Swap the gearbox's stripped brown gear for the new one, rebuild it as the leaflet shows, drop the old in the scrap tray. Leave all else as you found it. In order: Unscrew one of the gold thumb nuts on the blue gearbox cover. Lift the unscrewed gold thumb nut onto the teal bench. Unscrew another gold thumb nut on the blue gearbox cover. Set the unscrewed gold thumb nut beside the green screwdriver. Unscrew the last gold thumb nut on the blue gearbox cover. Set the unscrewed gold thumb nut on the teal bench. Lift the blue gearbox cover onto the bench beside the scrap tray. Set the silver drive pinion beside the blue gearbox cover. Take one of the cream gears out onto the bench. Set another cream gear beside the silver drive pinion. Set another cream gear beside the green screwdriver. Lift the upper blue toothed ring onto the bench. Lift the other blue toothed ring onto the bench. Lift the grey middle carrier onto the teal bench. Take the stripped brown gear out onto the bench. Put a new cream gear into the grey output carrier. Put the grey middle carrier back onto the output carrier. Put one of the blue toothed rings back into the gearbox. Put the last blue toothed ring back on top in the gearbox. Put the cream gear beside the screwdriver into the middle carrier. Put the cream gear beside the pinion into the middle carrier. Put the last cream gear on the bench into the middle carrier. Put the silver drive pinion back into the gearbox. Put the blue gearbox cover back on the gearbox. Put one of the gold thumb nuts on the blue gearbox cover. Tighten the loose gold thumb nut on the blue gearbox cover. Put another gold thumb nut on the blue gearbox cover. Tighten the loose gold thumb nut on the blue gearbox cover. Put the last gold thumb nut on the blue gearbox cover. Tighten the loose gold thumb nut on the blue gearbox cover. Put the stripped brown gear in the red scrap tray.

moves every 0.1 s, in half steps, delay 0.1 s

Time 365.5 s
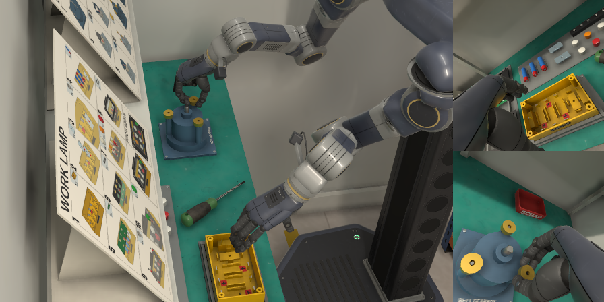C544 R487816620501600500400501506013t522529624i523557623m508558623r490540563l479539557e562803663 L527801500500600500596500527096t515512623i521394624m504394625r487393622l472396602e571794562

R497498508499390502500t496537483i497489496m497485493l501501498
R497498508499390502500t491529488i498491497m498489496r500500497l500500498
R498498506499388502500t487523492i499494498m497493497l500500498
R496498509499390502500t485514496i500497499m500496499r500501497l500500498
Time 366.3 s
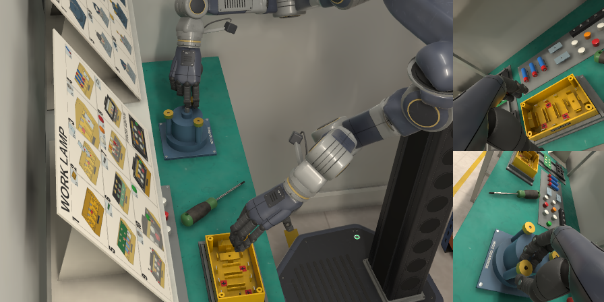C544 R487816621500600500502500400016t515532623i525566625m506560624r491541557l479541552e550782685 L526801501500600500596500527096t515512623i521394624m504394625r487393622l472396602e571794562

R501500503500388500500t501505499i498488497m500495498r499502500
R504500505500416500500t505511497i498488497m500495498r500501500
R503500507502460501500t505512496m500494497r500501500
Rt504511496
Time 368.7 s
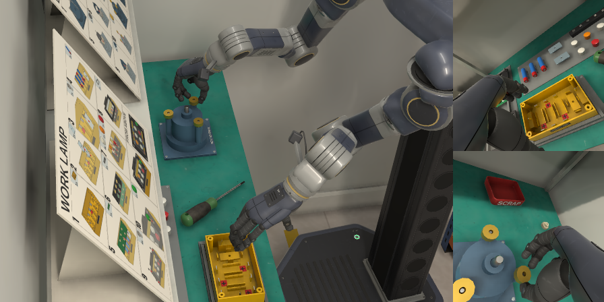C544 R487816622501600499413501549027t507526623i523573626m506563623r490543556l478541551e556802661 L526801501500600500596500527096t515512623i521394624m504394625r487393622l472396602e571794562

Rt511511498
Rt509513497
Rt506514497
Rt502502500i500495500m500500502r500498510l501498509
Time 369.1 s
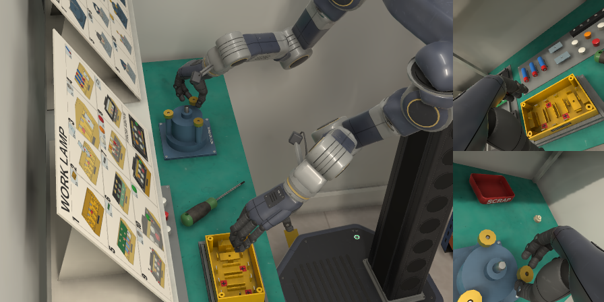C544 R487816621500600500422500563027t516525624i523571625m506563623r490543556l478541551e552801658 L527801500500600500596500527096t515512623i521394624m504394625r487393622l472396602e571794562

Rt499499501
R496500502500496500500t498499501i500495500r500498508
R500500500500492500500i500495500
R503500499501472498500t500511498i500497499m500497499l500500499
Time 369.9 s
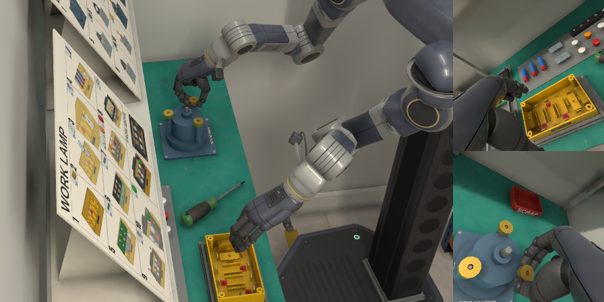C544 R487816620501600500401501512014t520528624i523558622m505557622r490540564l479539557e561802664 L527801500500600500596500527096t515512623i521394624m504394625r487393622l472396602e571794562

R496498507499388502500t500542479i498486495m500484492l501501498
R497498508499390502500t496537482i498487495m500486493r500500497l500500498
R496498509499390502500t490529488i498488496m501490496r500500497l500500498
R494498508499390502500t490522491i498490497m503492497l500500498
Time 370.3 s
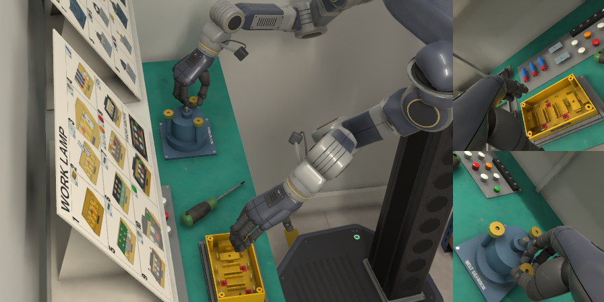C544 R487816620501600500424501435003t530538621i523558623m502553621r490540561l479540555e564794679 L526801500500600500596500527096t515512623i521394624m504394625r487393622l472396602e571794562

R493498510499390502500t488513496i499492498m504495499r500501497l500501498
R493498510500390500500t487508498i500495499m502496499l500501498
R496498509500388500500t485504500i499496500m500498500
R496500509500388500500t485501501i499497500m500498500r500501499l500501499e401442480
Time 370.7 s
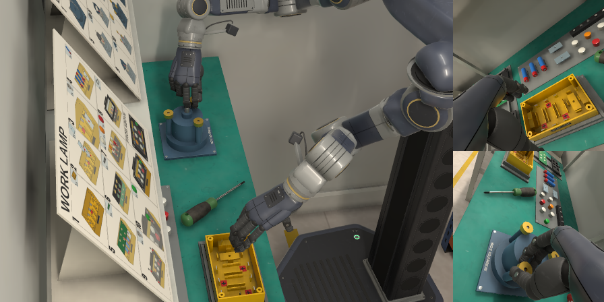C544 R487816620500600500497500400007t531537622i525561625m506556624r490541557l479541552e550782686 L526801500500600500596500527096t515512623i521394624m504394625r487393622l472396602e571794562

R494500508500388500500t485499501i498496499m500498499e400440467
R493502507502406501500t488498501i499496499m501496499r499502500e417452462
R492502504502448501500t492498500i498496499m501494498r500501501l500499502e454472475
R497502505t497499500m501494499r500500503
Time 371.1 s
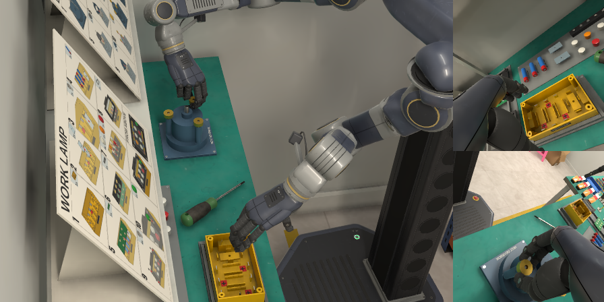C544 R487816620500600499564499423016t519533624i525566626m506561626r490542557l478542551e531771680 L526801500500600500596500527096t515512623i521394624m504394625r487393622l472396602e571795562

Rm500495499r500499503l501499503
Rt498500500i498494499m500496499r500499503l501499503
R500502507502502501500t499500500i499496499m500498499r500500501l500500501
R498502506502508501500t501500500i500499500m500499500r500501499l499500499
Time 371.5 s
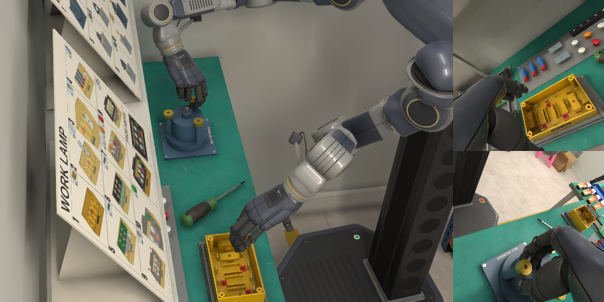C544 R487815620500600499566499425017t517531624i525566627m506561626r490541561l479540555e530770678 L527801500500600500596500527096t515512623i521394624m504394625r487393622l472396602e571794562

R498504506503530499500t501499500i500501500m500501500r500500498l500500498
R500504507503568499500t501497500i500502500m500502500r500500498l500500498
R501502506500598500500t500496500i499503500m500503500r500500499e581544537
R501502503500610500500t500494500i499504499m500508500r500500501l500500501
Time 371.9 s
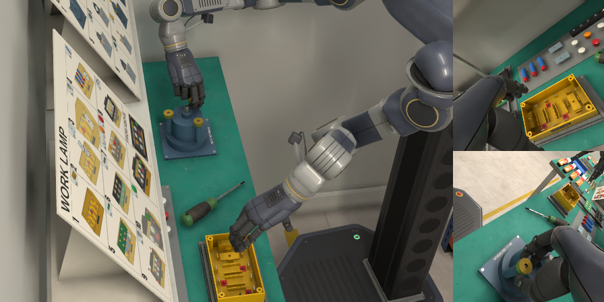C544 R487816621500600500536500407022t518529624i526569627m506564626r490541559l478540553e536773682 L526801500500600500596500527096t515512623i521394624m504394625r487393622l472396602e571794562

R496502499501612503500t499496500i498503498m500507499l501499502
R495504497502612501500t498498500i498501498m500506498r500500502l501498503e586546504
R499502494501612498500t498499500i499498499m500507500r500500502l501498503
R503502495500612500500m500502500l500500502
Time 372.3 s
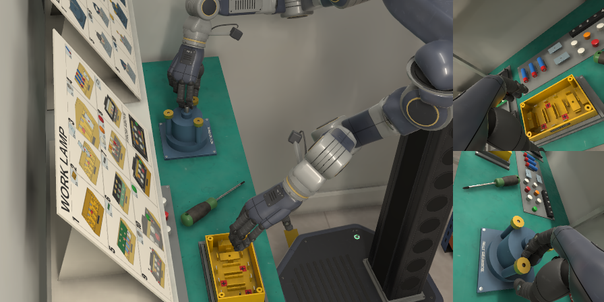C544 R486816622500600500465500406030t517525624i524571625m506570625r490541560l479539555e555784686 L526801501500600500596500527096t515512623i521394624m504394625r487393622l472396602e571794562

R502500497502610501500i500499501m500500501r500500502l500500502
R501500498502610501500m500499501r500500502
R500500500502612501500m500498501l501500502
R501500498502612501500m500498500r500500502
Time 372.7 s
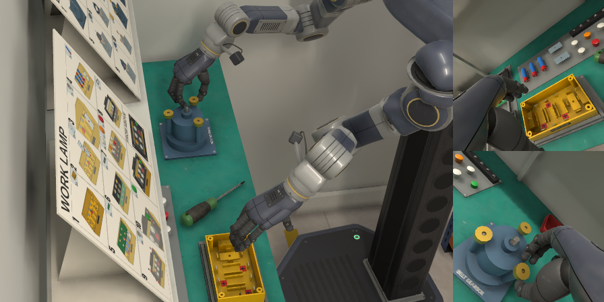C544 R486816621500600499404500472031t515524624i524568625m506571625r490541563l478538558e565795678 L526801501500600500596500527096t515512623i521394624m504394625r487393622l472396602e571794562

R501500498503610499500r500500502e446524430
R501500498503610499500l500501501
R499498497502594501500t502504500r500499501e426498446
R501498496502552501500r500499501
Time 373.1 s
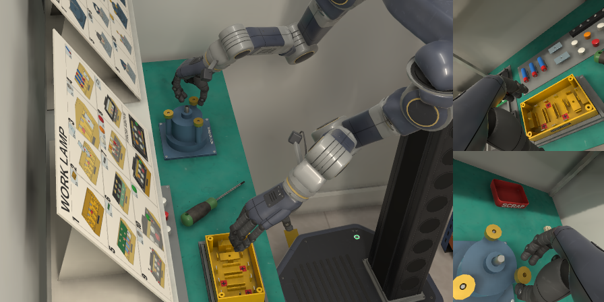C544 R486816621500600499414500551034t513521624i523569625m506570625r490541565l479539559e556801663 L526801501500600500596500527096t515512623i521394624m504394625r487393622l472396602e571794562

R501498498t503506500
Rt504506500
Rt504506500
Rt502504499i500495500m500495500
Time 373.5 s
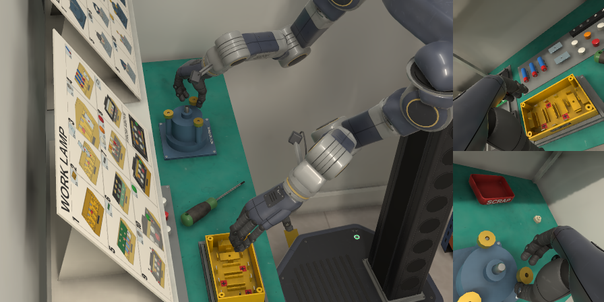C544 R486816621500600500422500563032t514522625i523569625m506570625r490540566l479539559e551801659 L526801501500600500596500527096t515512623i521394624m504394625r487393622l472396602e571794562

Rt501502499
R500500500500498500500i500495500m500495500
R500500500500494500500t501507499i500499499m500499499
R502500501501476498500t502521495i499494497m500494497r500500499l500500499
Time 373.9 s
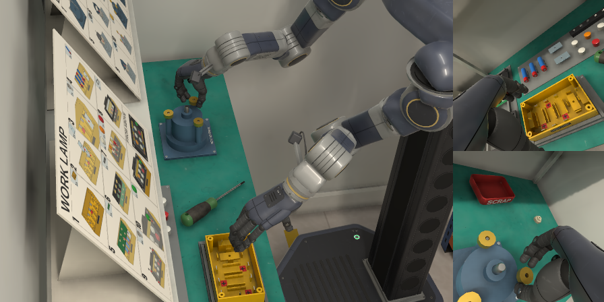C544 R486816621500600500421500562028t514521625i523564625m506564625r490540566l479539559e551801659 L526801500500600500596500527096t515512623i521394624m504394625r487393622l472396602e571794562

R502500501501436498500t505537488i498486495m499487494r500500497l500500497e545500537
R502500501500404500500t507549477i497480492m499481491
R498498506499394502500r500500497e562486565
R496498507499390502500t502543478i498484494m499485493r500500497l501501498
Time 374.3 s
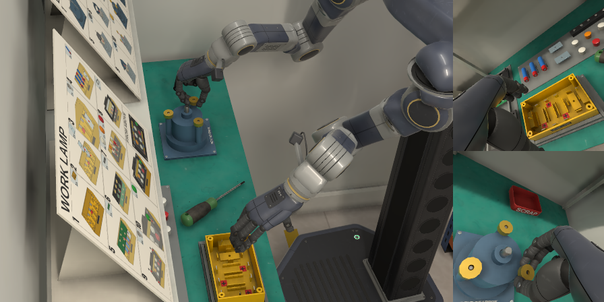C544 R487816620501600500401501514014t520529624i522557623m506558622r490540563l479539557e560801665 L527801500500600500596500527096t515512623i521394624m504394625r487393622l472396602e571794562

R496498507499388502500t498539481i499485494m499487494l501501498
R496498507499388502500t494534485i499487495m500491496r500500497l501501498
R497500508499390502500t490527490i499490497m502496498r500500497l500500498
R496500509499390502500t488519493i498494498m502499499l500500498
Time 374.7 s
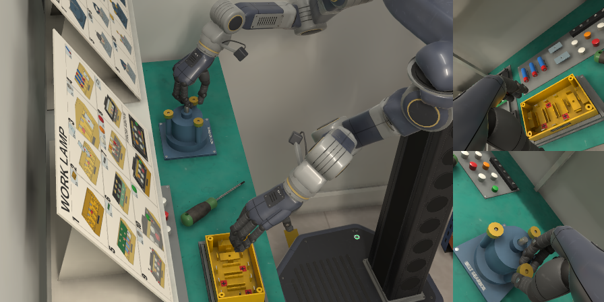C544 R487816620501600500423501436012t524530624i524559624m504556622r491540560l479540554e564792681 L526801500500600500596500527096t515512623i521394624m504394625r487393622l472396602e571794562

R494498508499390502500t486512496i499497499m501500500r499501497l500500498
R492500509499390502500t489508497i499498499m501501500l500501498
R492500509499388502500t491505498i500498499
R495502504500386500500i499492498m501500500r500501499l500501499e400446477
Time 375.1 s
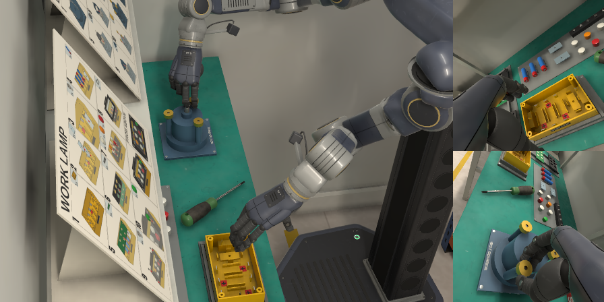C544 R487816621500600500493500400015t514533623i524566626m506560624r490541557l479541552e551780687 L527801501500600500596500527096t515512623i521394624m504394625r487393622l472396602e571794562

R502502501500386500500t501506499i498484496m500498500r500502500
R504500505500406500500t506516495i497484496m499494498
R503500507502448501500t506519493i497484495m499492496
Rt506515494i497485495m500494497r500501499
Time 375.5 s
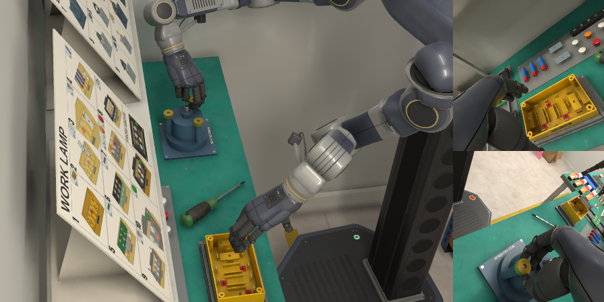C544 R486816620500600499561499421011t511537622i524566626m506559623r490543557l478542551e532771680 L526801500500600500596500527096t515512623i521394624m504394625r487393622l472396602e571795562

Rt505511496i498486496m500496498
Rt505508497i499487496m500498499
Rt503505498i499492498m500498499
R503500509503504499500t500501500i500499500m500499500
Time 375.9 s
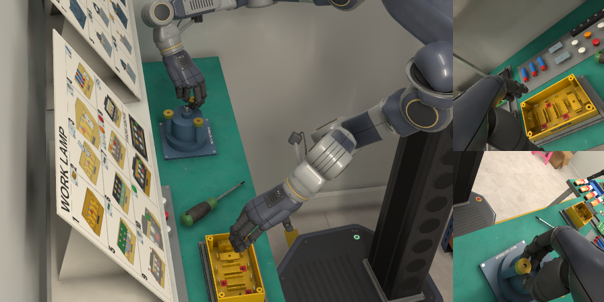C544 R486816620500600499563499422011t511537622i524567626m506559623r490543556l478542551e530770679 L526801500500600500596500527096t515512623i521394624m504394625r487393622l472396602e571795562

R503500509503522499500t500499500i500501500m500501500r500500501e516502513
R502502508502562501500t500498500i500502500m500502500e549520530
R503502507500596500500t501497500i500503499m500502499
R502500504499608502500t501496500i499503499m500502499e593548533
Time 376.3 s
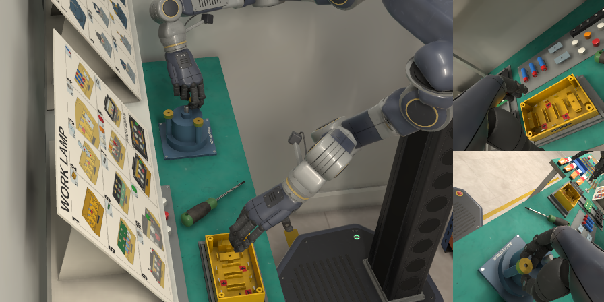C544 R487816621500600501536500407017t510535622i525570626m506564624r490543557l478542551e535772683 L526801500500600500596500527096t515512623i521394624m504394625r487393622l472396602e571794562

R496500499501612503500i498504500
R491504499502614501500i499502500m499497498
R498504496500612500500i500499500
R502502497500612500500t500499500m500500501
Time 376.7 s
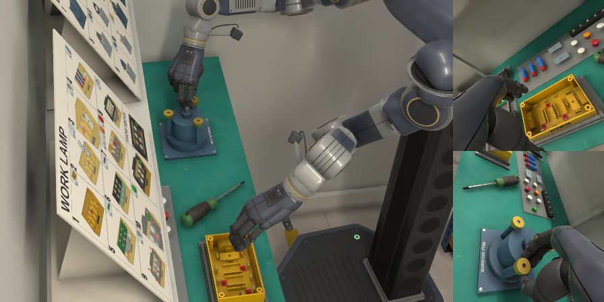C544 R486816621500600500465500406021t511532622i524571625m506565623r490543557l478542551e555782688 L526801501500600500596500527096t515512623i521394624m504394625r487393622l472396602e571794562

R502500497500612500500i500501501
R501500498502610501500m500501501
R502500497502610501500t502500501e491550434
R502500497503612499500t504501501i499502501
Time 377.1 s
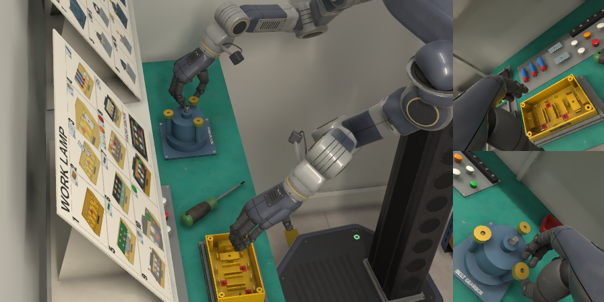C544 R486816621500600500404500472023t509529622i524570625m506565624r490543557l478542551e565793679 L526801501500600500596500527096t515512623i521394624m504394625r487393622l472396602e571794562

R501500496501612498500e444528425
R502500494500610500500t506503500
R503500492502594501500t508505500i500499500e430502439
R503500492502552501500t510507499
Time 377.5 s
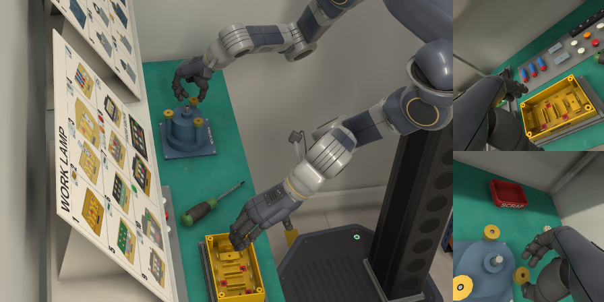C544 R486816622500600499414501551027t505526623i523572626m506565624r490543557l478542551e555800664 L526801501500600500596500527096t515512623i521394624m504394625r487393622l472396602e571794562

Rt511508499
Rt511509498
Rt511511498
Rt511504500i501494499m500500501r500497508l501498507
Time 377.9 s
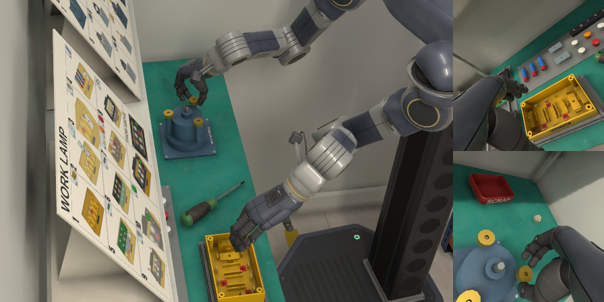C544 R487816621500600499422500563028t510525623i523571626m506565624r490543557l478542551e550800660 L527801500500600500596500527096t515512623i521394624m504394625r487393622l472396602e571794562

Rt506500501i501492499m500498501r500497509l501497508
Rt502500500i500492499
R500500500501496498500t500510499i499496499m500498500
R500500500501490498500t501527492i498491496m500492496r500500498l500501499
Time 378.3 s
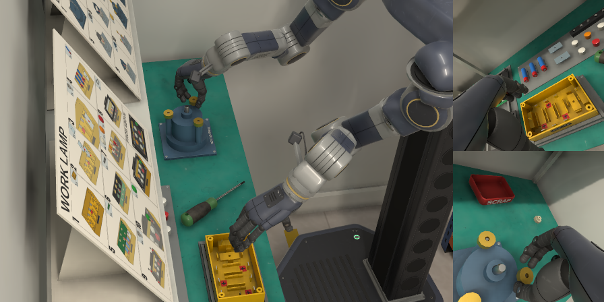C544 R486816621500600499422500562027t516522624i524563625m506563625r490540565l479539559e550800660 L526801500500600500596500527096t515512623i521394624m504394625r487393622l472396602e571794562

R502500501500460500500t504542483i498484493m499485492r500500497l501500497
R501500503500426500500t506546477i498483492m499483490l501500497e556500546
R497498508502404501500t505544477i498486494m499484492r500500497l501500497
R496498509502392501500t502542478r500500497e554474574
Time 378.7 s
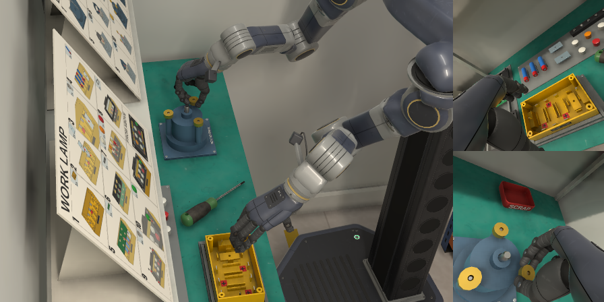C544 R487816620501600499407501537013t519529623i523556622m506558622r490540563l479539557e556800665 L527801500500600500596500527096t515512623i521394624m504394625r487393622l472396602e571794562

R496498507499388502500t498539481i498486495m499487494l500500498e534458583
R497498508499388502500t493534485i499487495m499491496r500500497l500500498
R497500508499390502500t490527489i499491497m500495498l500500498
R496500509499390502500t486518493i498495498m501498499r500501497l500501498
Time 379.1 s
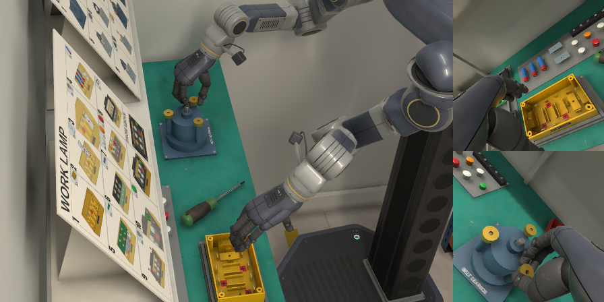C544 R487816620501600500415501448010t525532623i524557623m505556622r490540559l479539554e564792681 L527801500500600500596500527096t515512623i521394624m504394625r487393622l472396602e571795562

R493498510499390502500t484511496i498498499m501500500
R492498512499390502500t486506498i499499500m501501501l500501499
R491498511499390502500t488505499i499499500r499501499l500501499
R491500506499388502500t490507498i499492498
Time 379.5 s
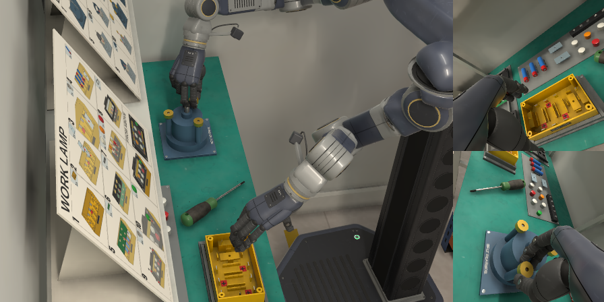C544 R488816621501600500480501402017t518531623i524564625m506561624r490541557l479540552e553780689 L527801500500600500596500527096t515512623i521394624m504394625r487393622l472396602e571794562

R496502502500386500500t497510497i498485495m500495498r499501499l500501499
R501500503500390500500t501508498i497482494r500502499e405450459
R503500507500424500500t503508498i497483495m500496499
R502500508t504508498i497481494
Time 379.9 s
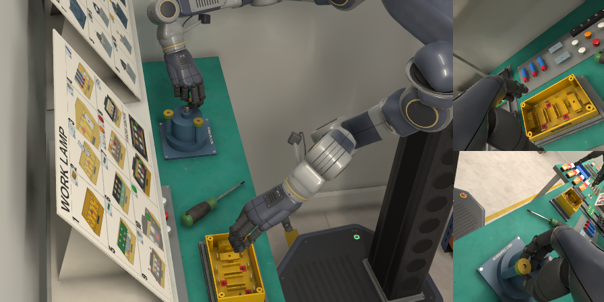C544 R486816620500600499555499417011t510536622i524566626m506558623r490543556l478541551e534771682 L526801500500600500596500527096t515512623i521394624m504394625r487393622l472396602e571795562

R502500508502492501500t505508498i498484495
Rt505506499i498486496m500498499
R501500510t504504499i498489497m500499499
R501500510500502500500t502502500i499495499m500499500
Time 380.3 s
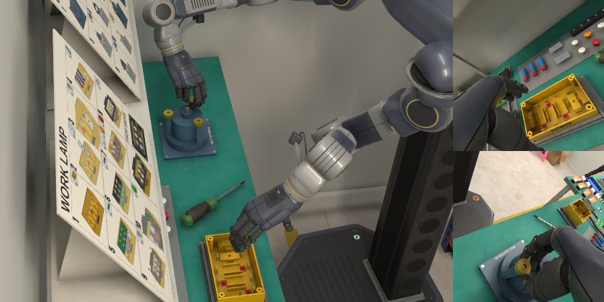C544 R486816620500600499561500420011t511536622i525566626m506557624r490543556l478541551e531769680 L526801500500600500596500527096t515512623i521394624m504394625r487393622l472396602e571795562

R501500510500508500500t499500500i500500499m500500499
R503500509503540499500t499498500i500501500m500501500
R503502507503576499500t500496500i500502500m500502500e563528535
R503500507502598501500t500495500i500502500m500502500
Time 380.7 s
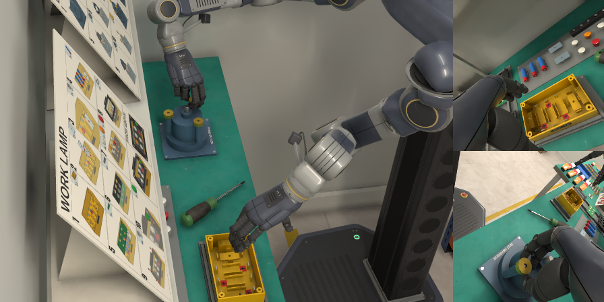C544 R486816620500600500549500413014t510536622i525569626m506560624r490543556l478541551e534771682 L526801500500600500596500527096t515512623i521394624m504394625r487393622l472396602e571795562

R501500503501608503500t502493501i498503500m500506500r500498503l500500502e590540531
R496502499500612500500t503494502m500506500r500497504l500499503
R498504496500610500500t504494501i498500499m500507500r500498507l501498506
R501502496502608501500t503496501l500499503
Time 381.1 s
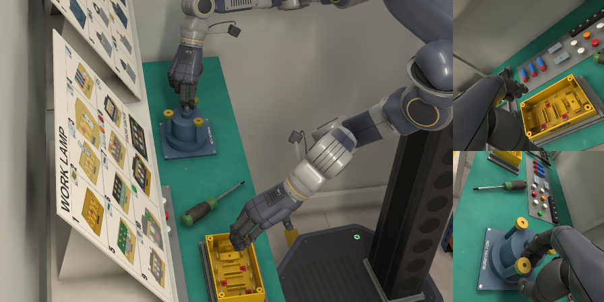C544 R486816621501600500464500407027t512528624i524571626m506568625r490541559l478541553e552779689 L526801501500600500596500527096t515512623i521394624m504394625r487393622l472396602e571794562

R502502497502606501500i499501500m500501500r500499503
R501500498502608501500m500499501r500500502l500500502
R500500500502610501500r500500502
R500500500502610501500r500500502
